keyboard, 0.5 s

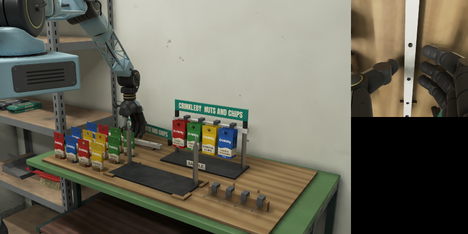R -212 555 1700, 1 100 2, 54 -3 84, 35, tips 0 -31 176, 30 28 178, 0 28 178, -30 28 178. Camera 614, 0 26 96, 100 0 0

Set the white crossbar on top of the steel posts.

> f16
